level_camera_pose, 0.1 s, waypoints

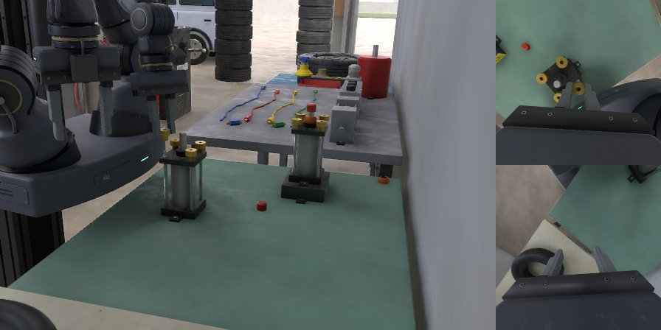R -244 198 723, 0 100 0, 84 0 54, 60. L -171 275 1016, 10 98 -15, -83 0 -55, 23. Base. Camera 473, 1 33 95, 100 -3 0
R439550431500600500584500554060 L457569504510598485417500445023 B500500500

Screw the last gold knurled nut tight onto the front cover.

R439550431500600500585500552060 L457572504510598485416500446001
